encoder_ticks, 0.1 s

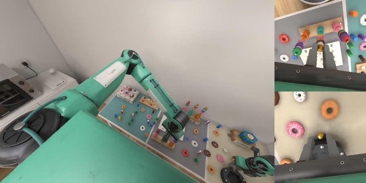R joints 77 68 -124 96 -103 44 33, 454 -486 35, 1 0 -100, 4 -100 0, 27. L joints 88 7 -117 113 76 -65 -96, 383 -43 174, 0 0 -100, 42 91 0, 13. Torso joints 801. Base. Camera 124 36 791, 58 33 -75, 49 -87 0
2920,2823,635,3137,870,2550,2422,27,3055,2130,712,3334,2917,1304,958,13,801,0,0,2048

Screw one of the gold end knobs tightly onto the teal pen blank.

2920,2823,635,3137,871,2550,2422,27,3078,2117,689,3334,2932,1334,624,7,801,0,0,2048
